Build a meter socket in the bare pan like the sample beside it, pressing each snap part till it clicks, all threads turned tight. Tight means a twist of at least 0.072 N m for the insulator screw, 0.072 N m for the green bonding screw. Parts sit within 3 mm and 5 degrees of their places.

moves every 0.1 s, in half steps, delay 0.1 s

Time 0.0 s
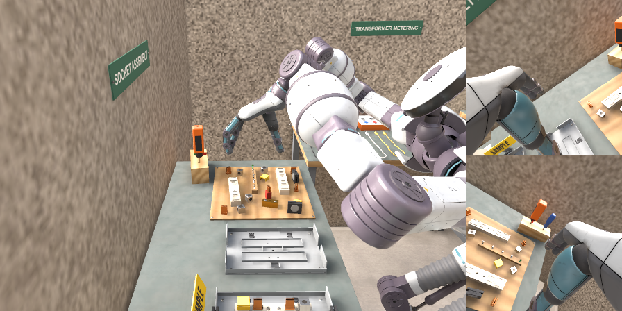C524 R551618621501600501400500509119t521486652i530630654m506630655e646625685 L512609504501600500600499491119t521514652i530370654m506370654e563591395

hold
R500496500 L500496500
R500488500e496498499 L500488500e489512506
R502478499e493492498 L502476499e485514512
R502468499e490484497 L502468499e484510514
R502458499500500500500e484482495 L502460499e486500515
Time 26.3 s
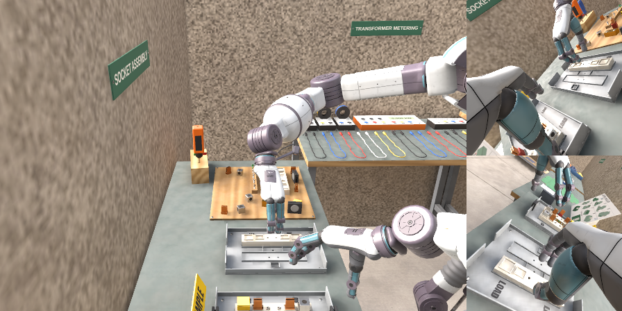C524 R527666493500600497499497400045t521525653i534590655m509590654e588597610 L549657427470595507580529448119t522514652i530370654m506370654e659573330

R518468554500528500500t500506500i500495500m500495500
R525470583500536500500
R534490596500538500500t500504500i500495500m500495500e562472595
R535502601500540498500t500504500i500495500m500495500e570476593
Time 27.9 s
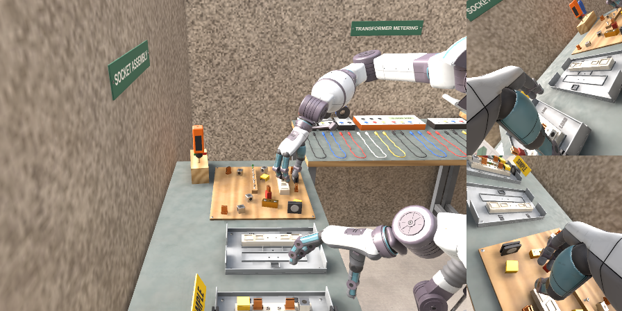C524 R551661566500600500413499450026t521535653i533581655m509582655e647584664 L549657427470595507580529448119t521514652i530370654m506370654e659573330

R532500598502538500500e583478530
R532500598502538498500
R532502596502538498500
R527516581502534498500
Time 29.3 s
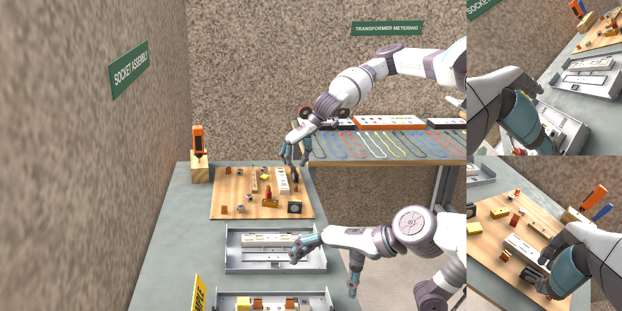C524 R560665595501600500401501489026t521535653i533581655m509582655e669580671 L549657427470595507580529448119t521514652i530370654m506370654e659572330

R495536485
R497534492
R500528500
R502524500
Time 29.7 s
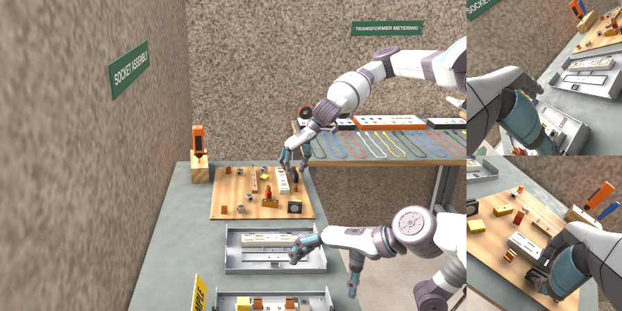C524 R559672592501600500401501489026t521535653i533581655m509582655e666583670 L549657427470595507580529448119t522514652i530370654m506370654e659573330

R502516500
hold
R498502500
hold
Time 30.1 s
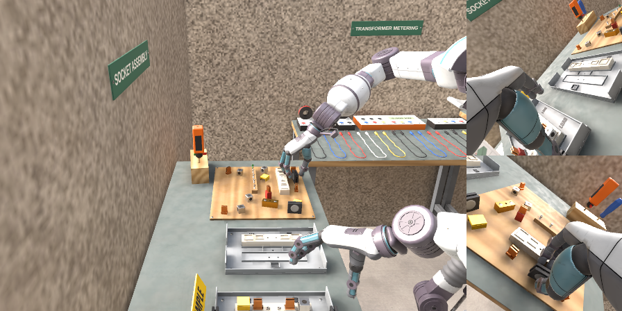C524 R560675592501600500401501489026t521535653i533581655m509582655e666584670 L549657427470595507580529448119t521514652i530370654m506370654e659573330

hold
hold
Rt500504500i500496500m500496500
Rt500505500i500494500m500494500
Rt500505500i500494500
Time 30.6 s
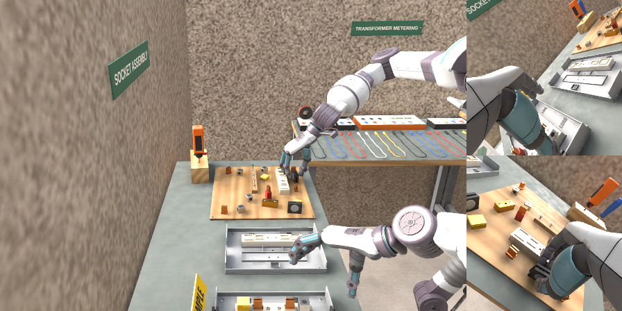C524 R560675592501600500401501489023t521537653i533579655m509580655e666584670 L549657427470595507580529448119t521514652i530370654m506370654e659573330

Rt500504500i500494500m500494500
Rt500504500i500494500m500494500
Rt500499500i500494500m500494500
Rt501504499i500497499m500498499
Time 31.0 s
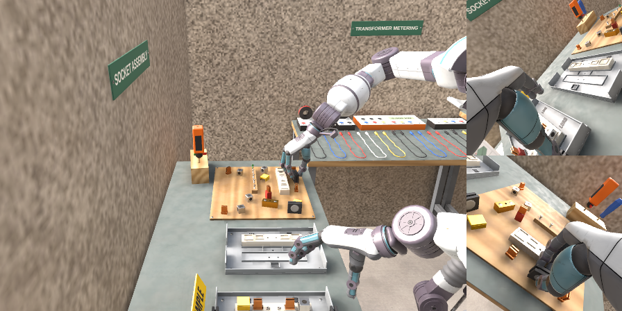C524 R559675592501600500401501489013t521539654i534572656m509573656e666584670 L549657427470595507580529448119t521514652i530370654m506370654e659573330

Rt501513496i499495497m499496497
Rt502523493i498493497m499493496
Rt502523492i498491496m499492495
R500488500i498489496m500490495
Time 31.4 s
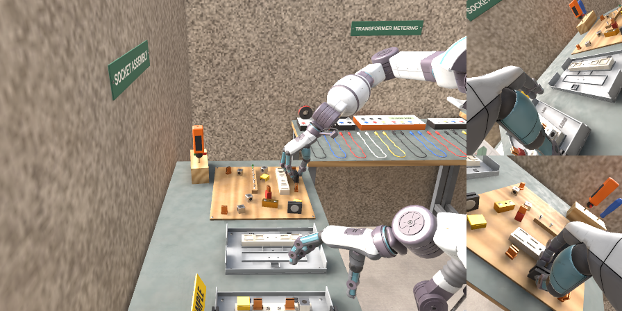C524 R560675592501600500401501489011t521542653i533573655m509573655e666584670 L549657427470595507580529448119t521514652i530370654m506370654e659573330

R500466498t502520493e500484502
R491440485502502500500
R479424463
R462428438500502500500
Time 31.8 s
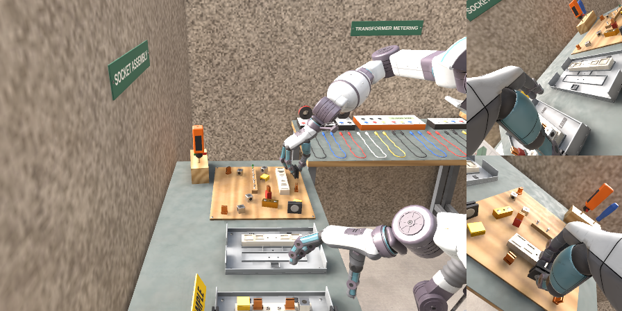C524 R558665590501600501400501490010t521542653i534573655m510573654e664582670 L549657427469595507580529448119t521514652i530370654m506370654e659573330

R448450416
R440474403500502498500e387520461
R435490398e380524453
R435496398500504500500e382524444
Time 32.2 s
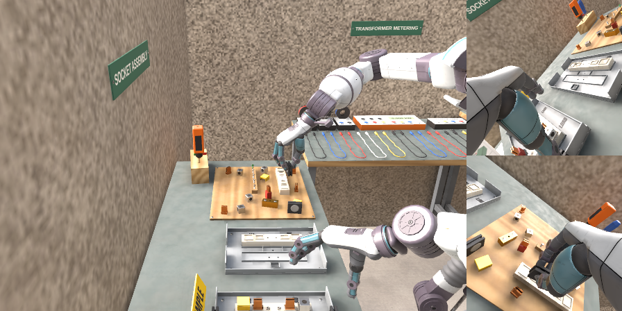C524 R547658572501600500400502491010t521542653i534573655m510573654e644585663 L549657427470595506580529448119t522514652i530370654m506370654e659573330

R439500397e387528439
R439498397500504502500e390526432
R439500397e395526427
R436496396500502502500e401520422
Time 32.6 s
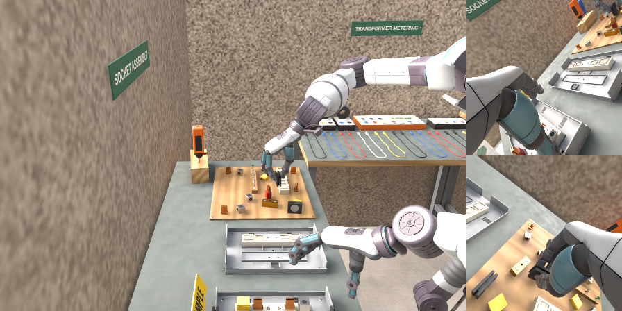C524 R536658554502600501400502494010t521542653i534573655m510573654e627589654 L549657427470595506580529448119t522514652i530370654m506370654e659573330

R437498398500502502500e406518419
R437502398e409518415
R437500400500502502500e415516412
R437498398500502502500e421512409
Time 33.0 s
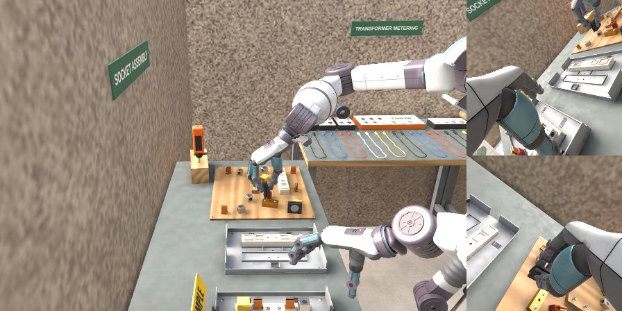C524 R521658531501600501400502495010t521542653i534573655m510573654e603594633 L549657427470595506580529448119t521514652i530370654m506370654e659573330

R439498399500502502500e426510406
R439500397500502502500e432508403
R437500400500504502500e437508400
R437498398e443506397
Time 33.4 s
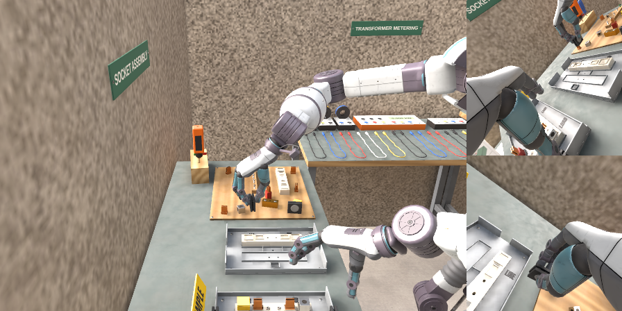C524 R509658511501600501400501497010t521542653i534573655m510573654e589595613 L549657427470595506580529448119t521514652i530370654m506370654e659573330

R437500400e448504393
R439504401498502502500e455504394
R443510407e461506397
R456522427498502502500e473512417
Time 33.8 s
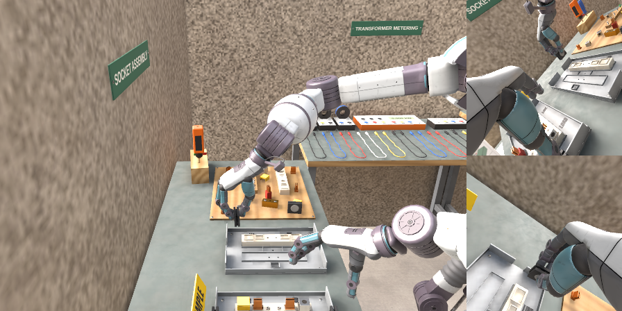C524 R496659491502600501400502498010t521542653i534573655m510573654e579596591 L549657427470595506580529448119t522514652i530370654m506370654e659573330

R474536460500502502500
R490538488
R496526501
R498510500
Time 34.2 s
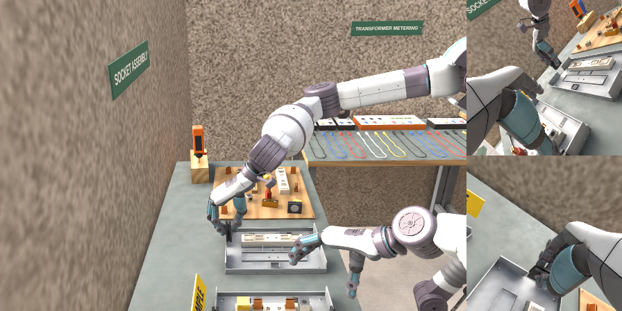C524 R493665485501600501400501499010t521542653i534573655m510573654e577599584 L549657427470595507580529448119t521514652i530370654m506370654e659573330

hold
hold
hold
Rt503520493
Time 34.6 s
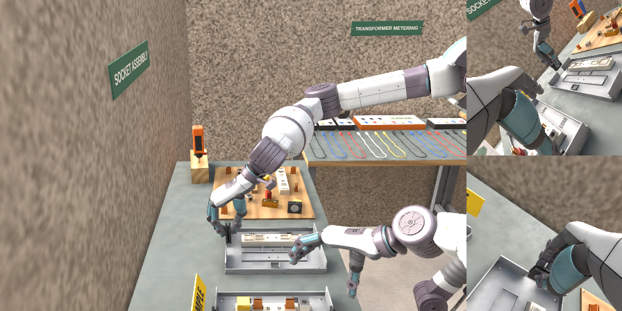C524 R493665485501600501400501499010t521542653i534573655m510573654e578600584 L549657427470595507580529448119t521514652i530370654m506370654e659573330

hold
hold
R496504499498504502500
R491508497497508507500
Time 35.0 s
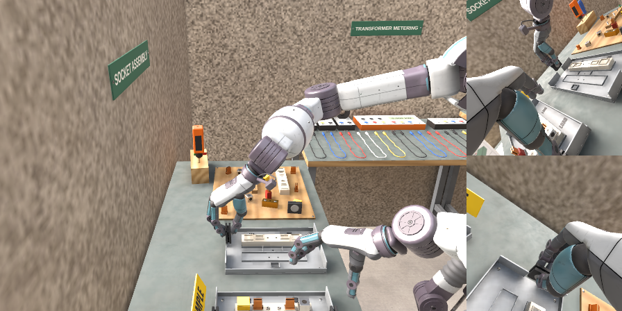C524 R492665486501600501400501499010t522542653i534573655m510573654e578600584 L549657427470595507580529448119t521514652i530370654m506370654e659573330

R494510499
R496506501
R498504502
R500506500
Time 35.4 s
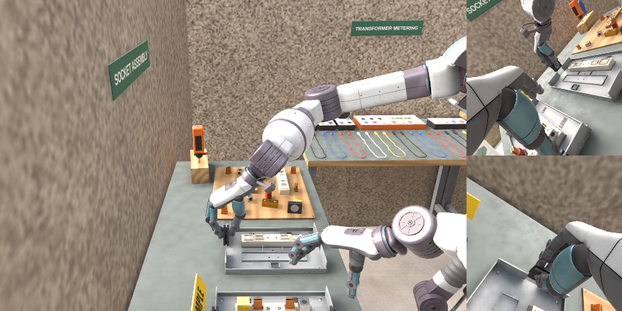C524 R491667485498600500400498503010t522542653i534573655m510573654e578601584 L549657427470595507580529448119t521514652i530370654m506370654e659573330

R502510500
R500510500
R500514500
R500518500
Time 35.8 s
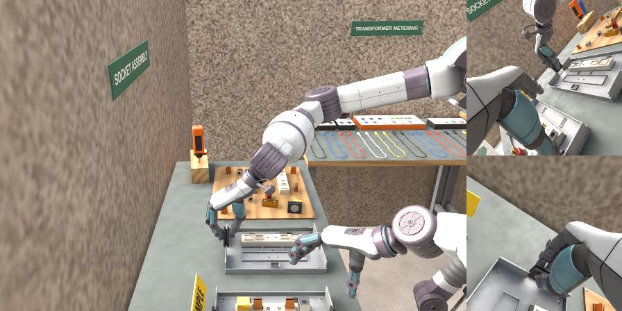C524 R491669485498600500400498503010t522542653i534573655m510573654e578602583 L549657427470595507580529448119t521514652i530370654m506370654e659573330

R500522500
R500522500
R500516500
Re498498500
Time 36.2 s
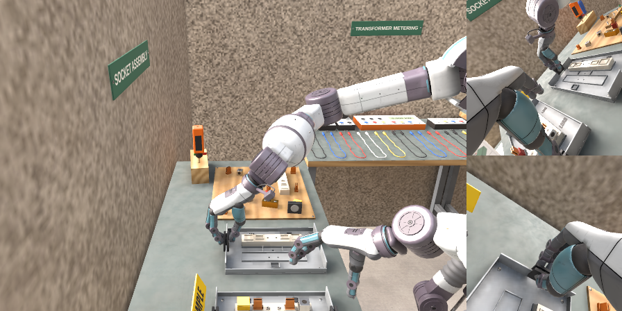C524 R491673485498600500400498503010t522542653i534573655m510573654e579604583 L549657427470595507580529448119t521514652i530370654m506370654e659573330

hold
hold
hold
R500508500t504529489i497484494m498485494
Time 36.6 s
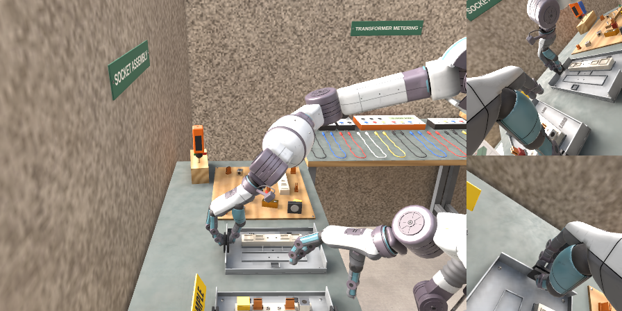C524 R491673485498600500400498503010t522542653i534573655m510573654e579604583 L549657427470595507580529448119t521514652i530370654m506370654e659573330

R500514500500500498500t505534486i497482493m498483492
R500518500t505535485i497481493
R500514500
R500512500
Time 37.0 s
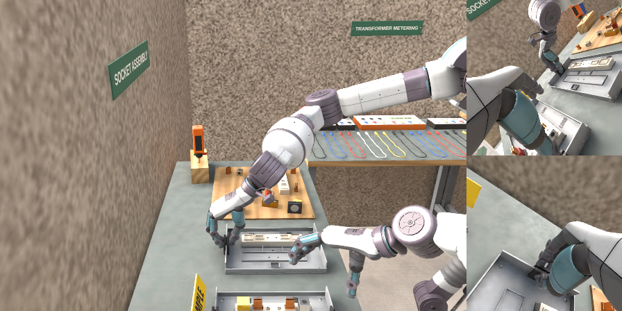C524 R491676485499600500400499503010t522543653i534572655m510573654e579605582 L549657427470595507580529448119t521514652i530370654m506370654e659573330

R500514500
R500520500
R500526500
R500530500
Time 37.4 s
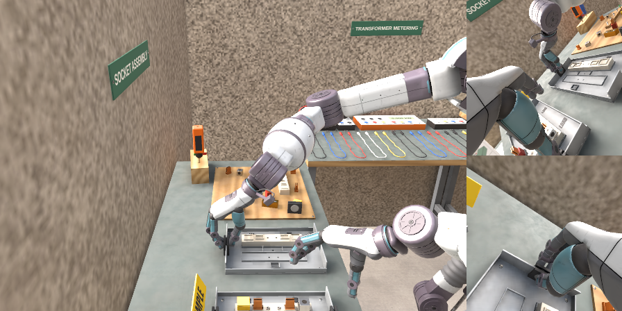C524 R491676485498600499400498503009t522543653i534572655m510573654e579606582 L549657427469595507580529448119t521514652i530370654m506370654e659573330

R500536500
hold
R500536500
hold
hold
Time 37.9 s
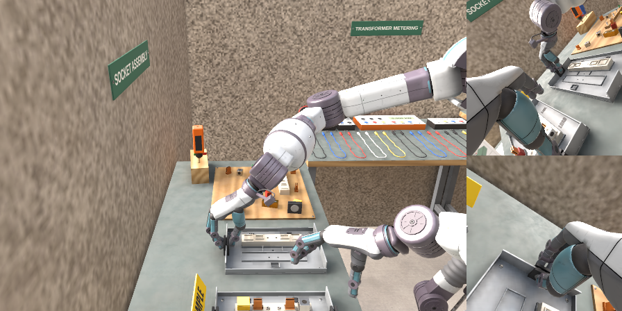C524 R491676485498600499400498503009t521543652i534572655m510573654e579607582 L550657427469595507580529448119t521514652i530370654m506370654e659573330

hold
R500524500
R500514500e500496502
R500506500
R500500500
hold
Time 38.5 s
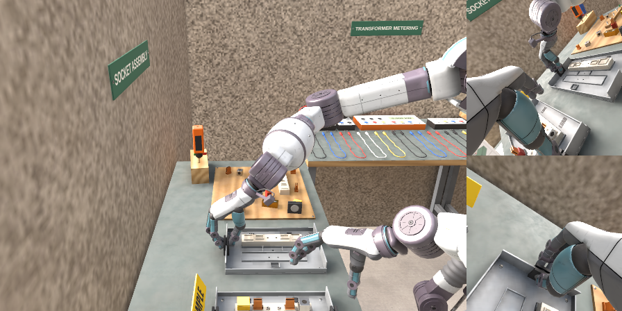C524 R491676485498600499400498503009t522543653i534572655m510573654e579606582 L549657427470595507580529448119t521514652i530370654m506370654e659573330

R500500500
hold
hold
hold
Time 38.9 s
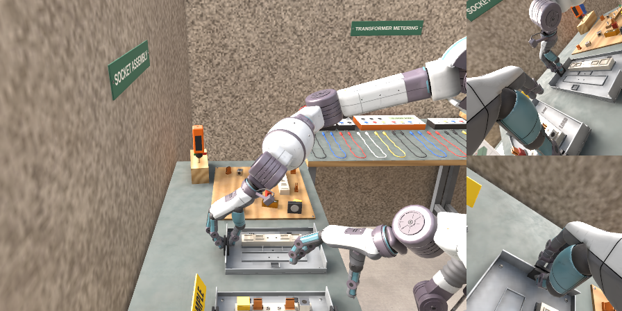C524 R491676485498600500400498503010t522543653i534572655m510573654e579605582 L549656427469595507580529448119t521514652i530370654m506370654e659573330

Rt502518494i498491497m499491496
R500498500t500501500i500499500m500499500
R500494500t500499500i500501500m500501500
R500490500
R502482500t500500499i500501499m500501499
R502472500
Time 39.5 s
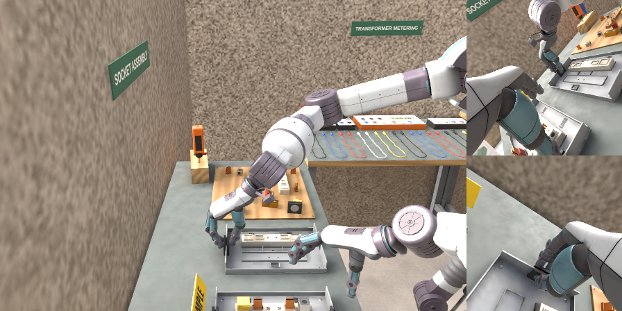C524 R491674485498600499400498503014t522540653i534574655m510574655e579604583 L549657427469595507580529448119t521514652i530370654m506370654e659573330

R502456502t500496500i500505500m500505500
R506444509t500492500i499509500m500508500e495468519
R522454541500498500500t500490500i499511500m499510500e507472552
R538474574t500489500i499511500m499511500e523482585
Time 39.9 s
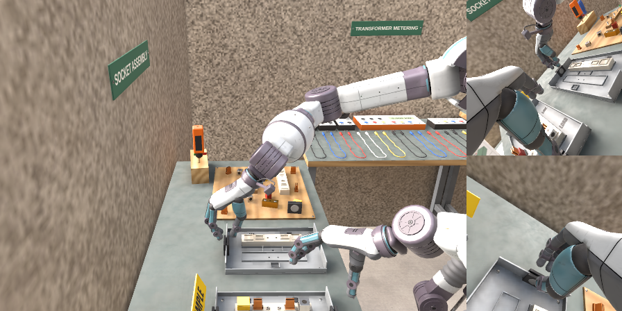C524 R492665486498600499400498503025t522535653i534580655m510580654e578599587 L549657427470595507580529448119t522514652i530370654m506370654e659573330

R552494598t500491500i500509500m500509500e537496603
R555498602t500494501m500506500e544498606
R555502602e549498603
R555504600e555496600
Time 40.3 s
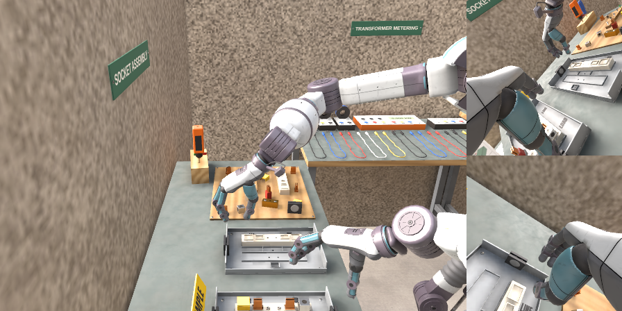C524 R502663505497600499400497502045t521525653i534591655m509591654e587599608 L549657427469595507580529448119t521514652i530370654m506370654e659573330

R555504600502498500500e558494597
R555504602e562492595
R555506602e567492592
R553502602e571488589
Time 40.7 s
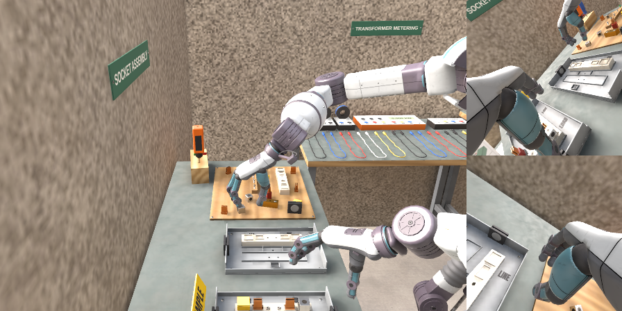C524 R511663522497600500400497501046t521524654i534591655m509591654e596598622 L549657427470595507580529448119t522514652i530370654m506370654e659573330

R553502600e574486584
R555504600e578484582
R555502600e583482578
R555502600500498500500e587480576
